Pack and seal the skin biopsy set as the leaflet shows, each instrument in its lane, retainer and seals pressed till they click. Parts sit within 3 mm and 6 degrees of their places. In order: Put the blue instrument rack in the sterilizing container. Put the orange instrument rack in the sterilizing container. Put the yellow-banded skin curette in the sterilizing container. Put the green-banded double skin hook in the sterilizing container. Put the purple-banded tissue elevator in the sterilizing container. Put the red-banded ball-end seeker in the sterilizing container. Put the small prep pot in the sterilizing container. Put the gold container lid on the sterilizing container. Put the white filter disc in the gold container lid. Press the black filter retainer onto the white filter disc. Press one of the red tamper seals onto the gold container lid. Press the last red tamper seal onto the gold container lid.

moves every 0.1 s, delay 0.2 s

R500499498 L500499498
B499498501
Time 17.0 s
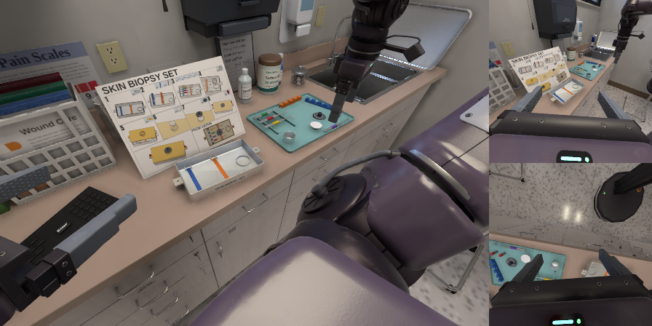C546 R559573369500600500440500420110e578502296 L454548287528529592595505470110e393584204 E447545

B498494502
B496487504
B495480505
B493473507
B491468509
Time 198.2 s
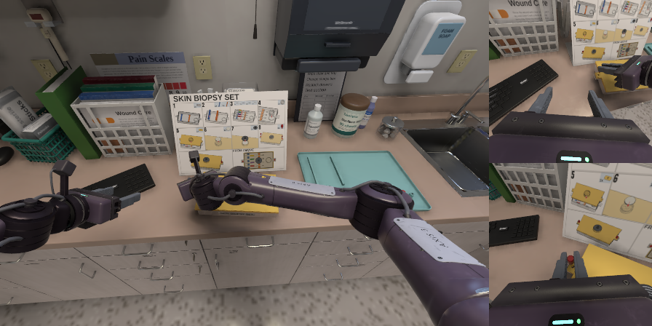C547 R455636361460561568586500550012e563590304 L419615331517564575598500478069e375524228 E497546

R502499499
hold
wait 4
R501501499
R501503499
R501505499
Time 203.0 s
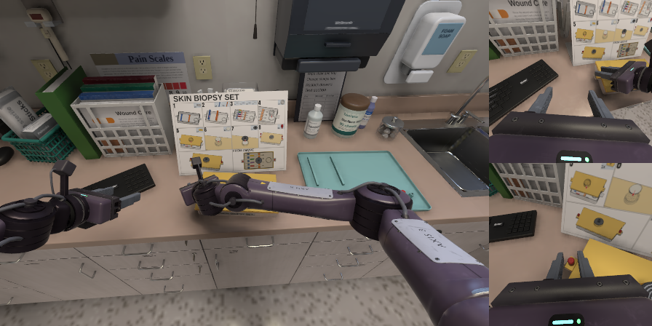C547 R455640361460561568586500550026e563590304 L419615331517564575598500478069e375524228 E497546

R530479499
R543486498499501500500
R551493498
R554497499500501500500
R554499499500502500500
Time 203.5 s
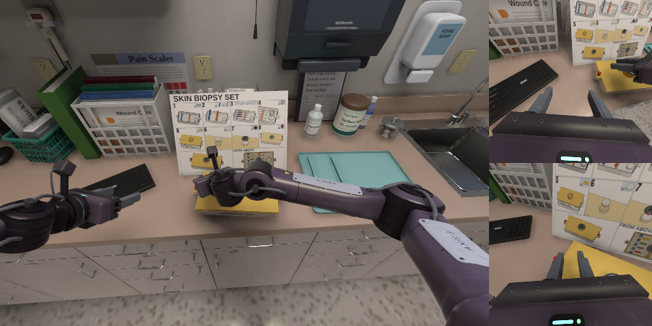C547 R473632361461562568587501549026e580588301 L419615331517564575598500478069e375524228 E497546

R553499498
R553499498500501499500
R554499499500501499500
R554500499499502500500
R554500499
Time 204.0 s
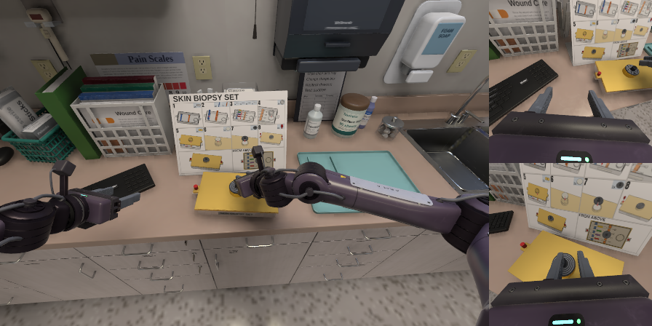C547 R502632361463562569588500547026e603582289 L419615331517564575598500478069e374524228 E497546

R554500498500501500500
R554500498500502500500
R553499499
R553499499500501500500
R553499498500502500500
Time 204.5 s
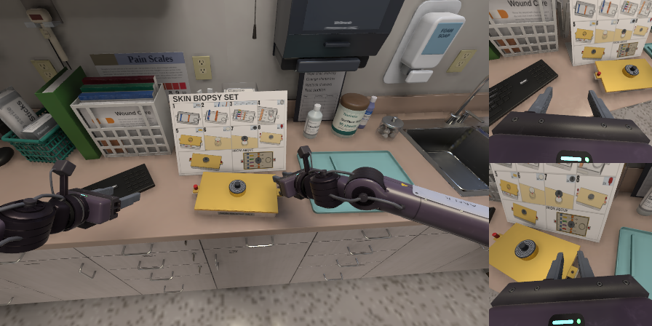C547 R531632361465563570590500544026e620572272 L419615331517564575598500478069e374524228 E497546

R553500498
R553500498499501499500
R554500499499502499500
R553499499
R552499499500501500500
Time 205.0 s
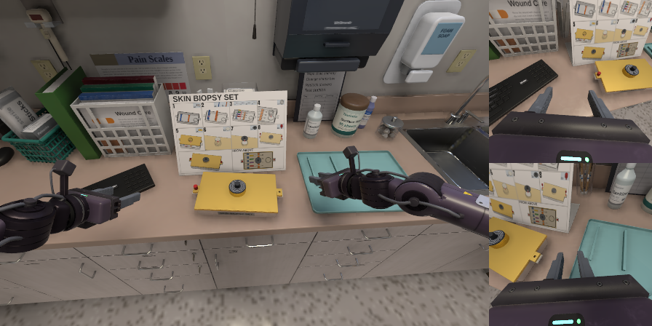C546 R560632361468564570591500542026e627562255 L419615331517564575598500478069e374524228 E497546

R553499498500502500500
R553499498
R553500498500501500500
R553500499500502500500
R553500499
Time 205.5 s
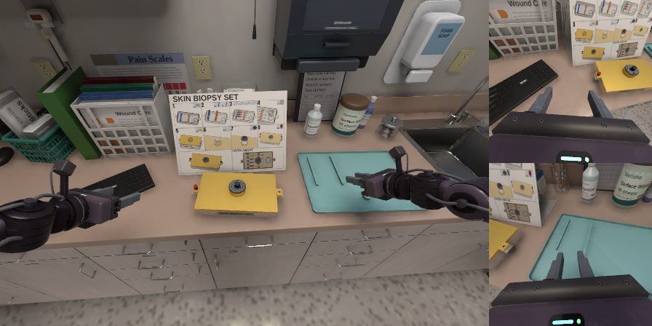C546 R589632361469564571592500539026e629555245 L419615331517564575598500478069e374524228 E497546

R552500498500501499500
R552501498500501499500
R548502498499502500500
R544504498
R538506499
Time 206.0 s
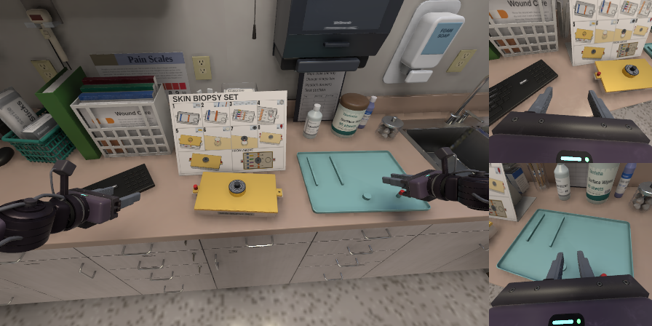C546 R618633361472564571593500537026e629553243 L419615331517564575598500478069e374524228 E497546

R533508499500501499500
R523512498
R514516498
R506515499
R501512499
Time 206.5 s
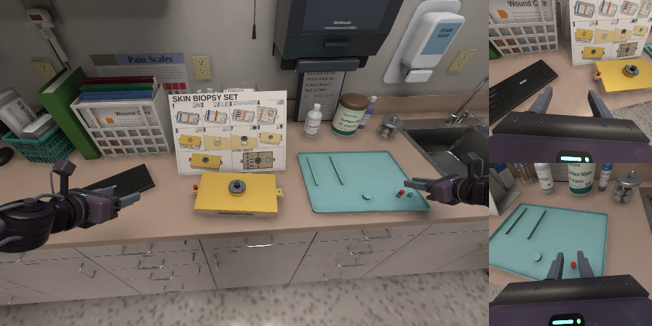C546 R634639360473565571593500536026e629556246 L419615331517564575598500478069e373524228 E497546

R499507498
hold
hold
hold
hold
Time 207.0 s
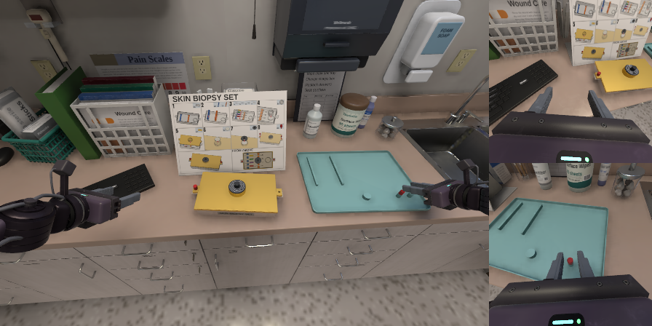C546 R634643360473565571593500536026e629558248 L419615331517564575598500478069e374524228 E497546

hold
R499498500
R498498500
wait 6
R498506498501501500500
R498512498501502501500
R497514500
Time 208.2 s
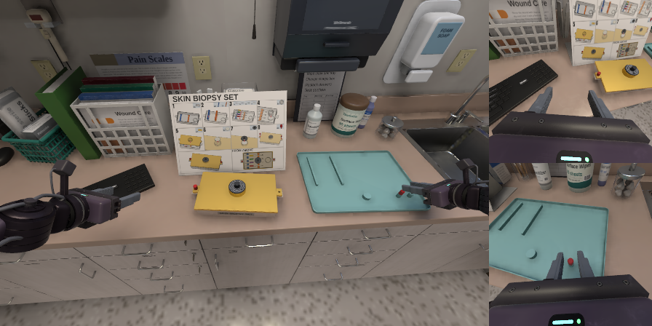C546 R634642361473565572594500535026e629558248 L419615331517564575598500478069e374524228 E497546

R498511503
R497509503
R498507501
hold
R499500499
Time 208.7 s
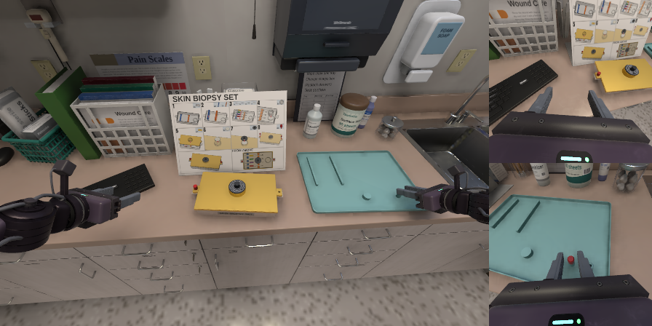C547 R633650362474564572594500534026e628562251 L419615331517564575598500478069e373524228 E497546

hold
R499499499500500499474
hold
R500498499500500500500
hold
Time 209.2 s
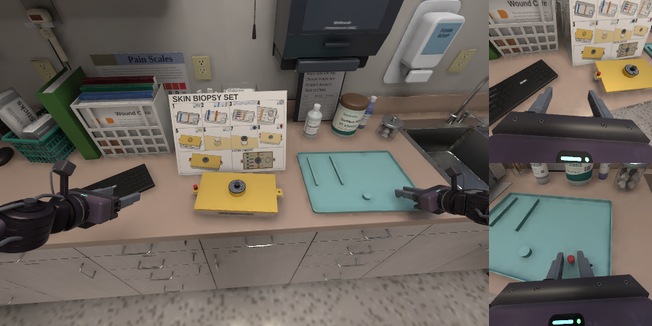C546 R633650362474564572594500534026e628562251 L419615331517564575598500478069e374524228 E497546

hold
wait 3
R499493499
R499486499
R499479499
R496475499
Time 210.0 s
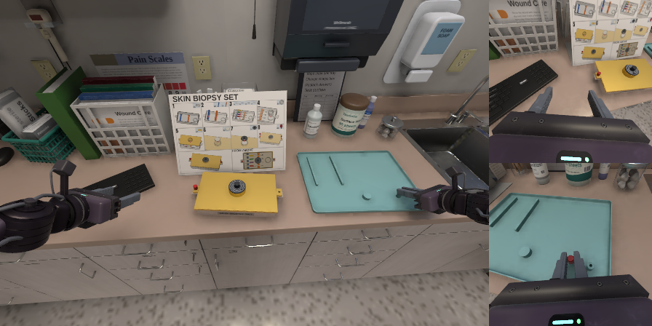C547 R633648362474564572594500534012e628561250 L419615331517564575598500478069e373524228 E497546

R484475498
R470478498
R457485499
R449492499
R447495499
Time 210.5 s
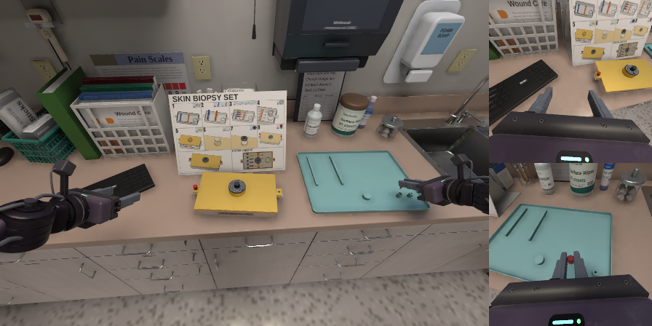C546 R624637362474564572594500534012e629555245 L419615331517564575598500478069e373524228 E497546

R447496498
R447496498
R447497498
R447497498
R448497498
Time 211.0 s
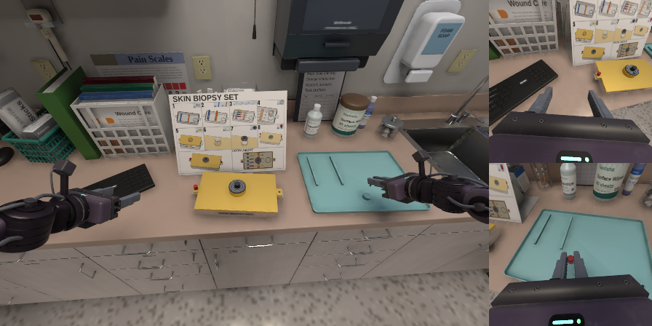C546 R595635361474564572594500534012e629555245 L419615331517564575598500478069e374524228 E497546

R448497498
R448497498e497514520
R447498498e495514524
R448497499
R449498498
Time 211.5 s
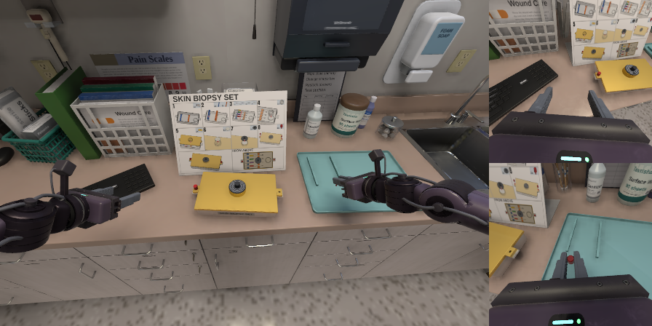C546 R567634360474564572594500534012e627562254 L419615331517564575598500478069e374524228 E497546

R451498498
R455499498
R459500498
R464500498
R470501499
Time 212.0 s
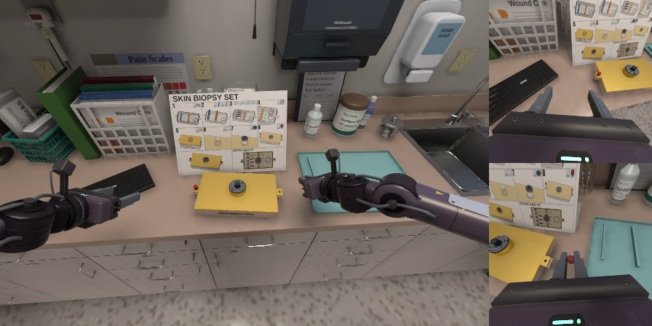C547 R540633359474564572594500534012e621571269 L419615331517564575598500478069e374524228 E497546

R476503499
R482505498
R491507498
R498508499
R501505499
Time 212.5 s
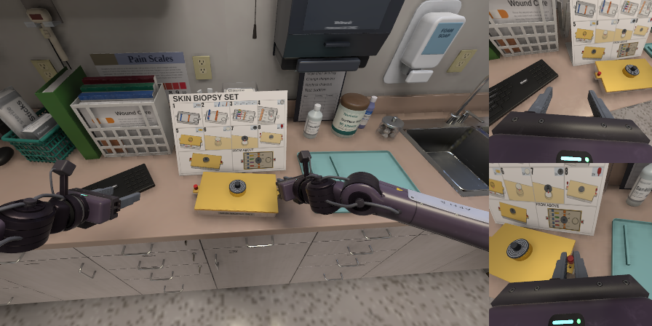C547 R526635359474564572594500534012e616577276 L419615331517564575598500478069e374524228 E497546

hold
R501500499
hold
R500499499
hold
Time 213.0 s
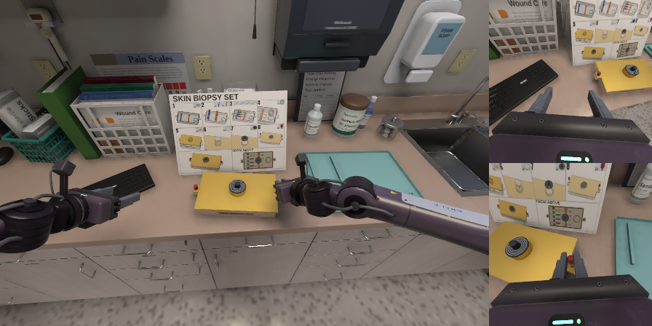C547 R526637359474564572594500534012e615578276 L419615331517564575598500478069e374524228 E497546

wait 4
R502500499
hold
hold
hold
R501500498
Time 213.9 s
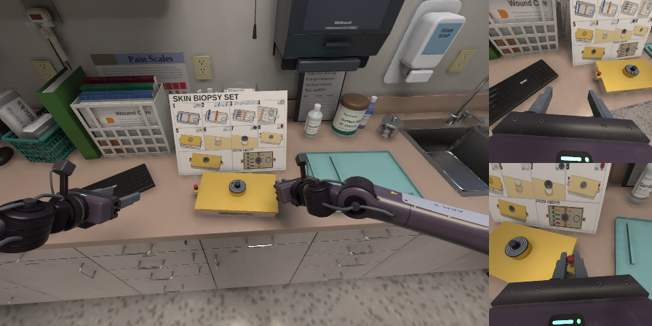C547 R526637359474564572594500534012e615577276 L419615331517564575598500478069e374524228 E497546

R501501498
R501503498
R501504498
R501505498
R500505499
R500504499
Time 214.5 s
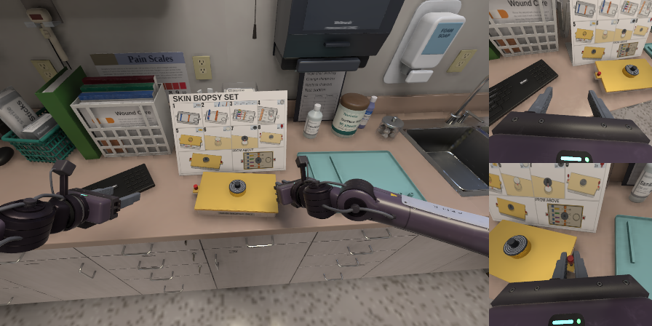C547 R527639358474564572594500534012e616578276 L419615331517564575598500478069e374524228 E497546

R500504499
R501505499
R501505499
R501504499
R500504499
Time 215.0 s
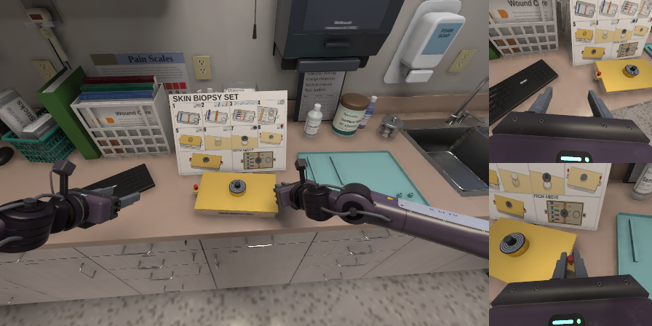C547 R527642358474564572594500534012e615579276 L419615331517564575598500478069e374524228 E497546

R500504499
R501504499
R501504499
R501505499
R501507499
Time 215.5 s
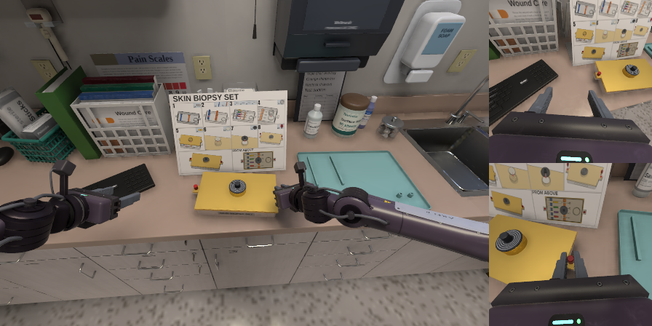C547 R526644359474564572594500534012e615580276 L419615331517564575598500478069e374524228 E497546

R501509499
R501500500500500500500
hold
hold
R501500500500500500500
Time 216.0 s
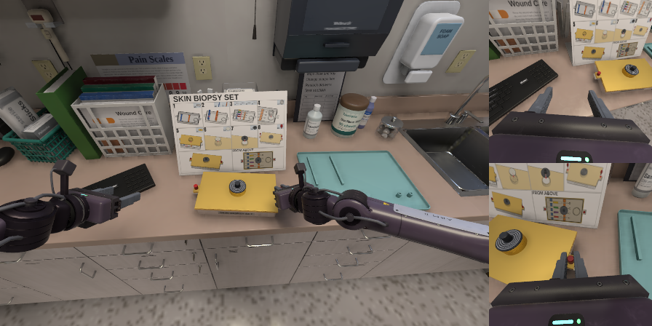C546 R527644359474564573594500534012e615580276 L419615331517564575598500478069e374524229 E497546

hold
hold
R501500500500500500514
R501500499
hold
hold
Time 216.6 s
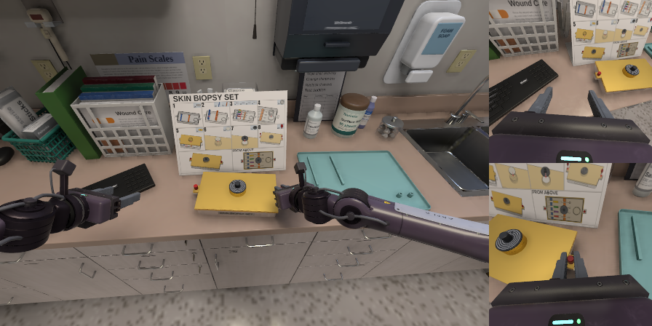C546 R527644359474564572594500534012e615580276 L419615331517564575598500478069e374524228 E497546

hold
hold
hold
hold
R500489499
R501477498
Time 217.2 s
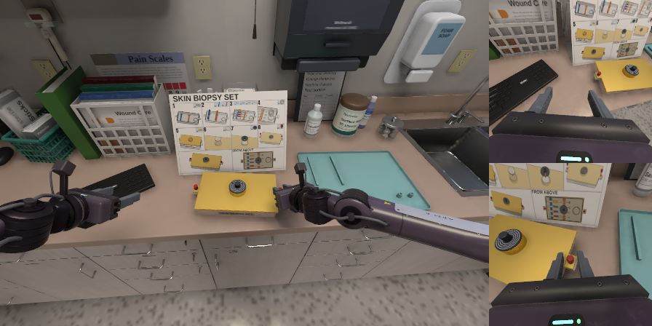C547 R527644358474564572594500534026e615580276 L419615331517564575598500478069e374524228 E497546

R502466494
R502461487
R505463477
R507468469
R507474467
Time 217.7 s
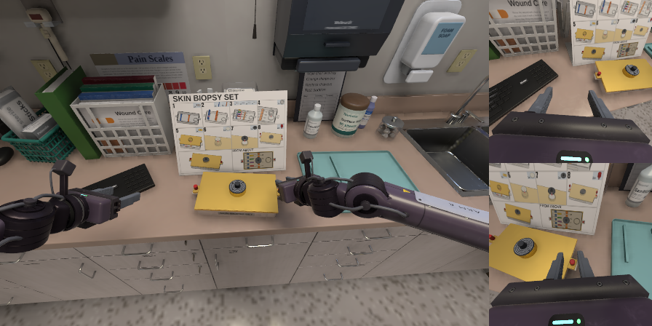C547 R528627353473564572594500534026e619573272 L419615331517564575598500478069e374524228 E497546

R507479470
R506484474
R504487477
R503489482
R503491487
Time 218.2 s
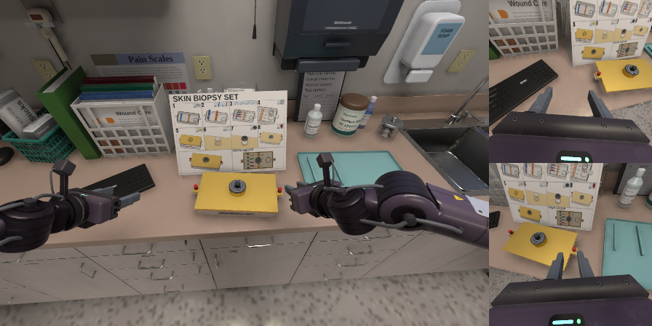C546 R531617338473564572594500534026e624566265 L419615331517564575598500478069e374524228 E497546

R502495492
hold
hold
hold
hold
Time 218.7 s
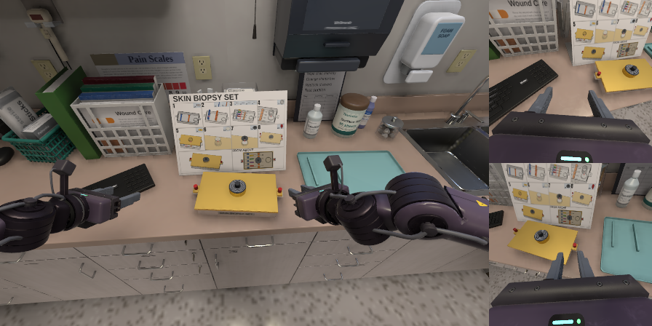C546 R532614334474564572594500534026e625565263 L419615331517564575598500478069e374524228 E497546

hold
hold
hold
hold
hold
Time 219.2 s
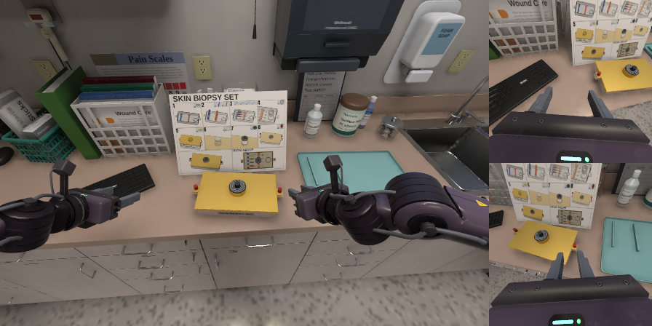C546 R532614334474564572594500534026e625565263 L419615331517564575598500478069e374524228 E497546

hold
hold
hold
hold
hold
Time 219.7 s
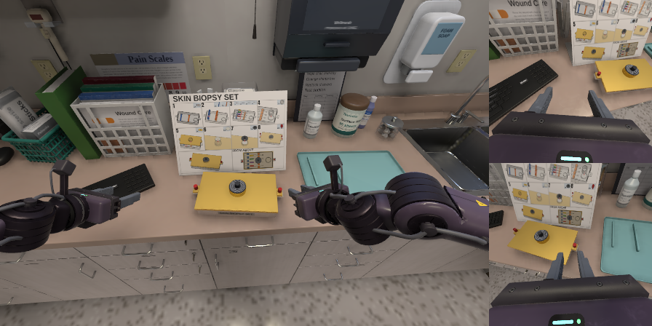C546 R532614334474564572594500534026e625565263 L419615331517564575598500478069e374524228 E497546

done
